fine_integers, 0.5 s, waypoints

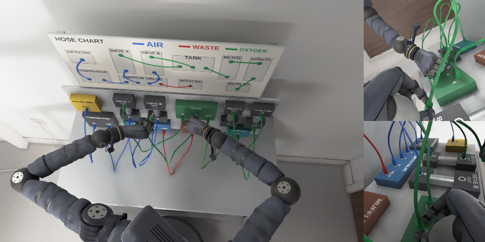R 627 46 287, 75 19 -63, -25 97 -1, 1, tips 15 36 124, 16 58 125, 7 45 63, -10 43 56, -22 41 51. L 519 221 392, 95 -15 -27, 16 99 0, 1, tips 16 -35 124, 17 -57 125, 7 -45 63, -10 -43 56, -22 -42 51. Base. Camera 106 -77 1442, 39 14 -91, 33 -94 -1
62686,4650,28744,-2940,22402,1293,85,1484,3557,12388,1592,5772,12544,685,4511,6312,-997,4319,5577,-2170,4128,5114,51906,22065,39187,1467,18404,-1130,124,1633,-3499,12400,1675,-5723,12493,682,-4524,6294,-1044,-4347,5618,-2211,-4204,5077,0,0,0

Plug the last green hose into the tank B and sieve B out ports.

63823,4665,28704,-2948,22483,1261,22,1893,6356,11117,2171,2824,11057,680,4463,6307,-1011,4349,5552,-2132,4126,5117,51859,22075,39207,1474,18405,-1130,0,1924,-6176,11264,2158,-2782,10911,680,-4527,6287,-1064,-4371,5612,-2175,-4204,5067,-2,0,-2
